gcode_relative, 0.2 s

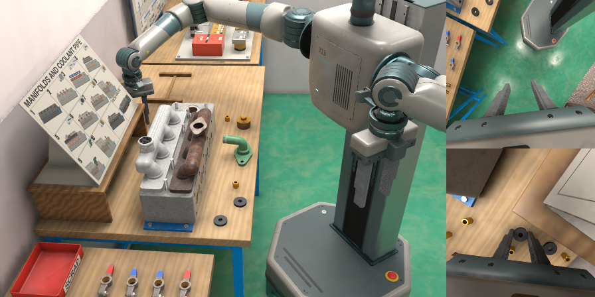R 560 -546 14, 0 0 -100, 99 -17 0, 38. L 354 402 289, 0 0 -100, -100 2 0, 58. Base. Camera 955 901 970, -36 -71 -60, -88 48 -4

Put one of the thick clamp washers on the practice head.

T1 G91 G1 X-7.1 Y-2.7 Z23.3 A0.0 B0.1 C0.0 S0.0
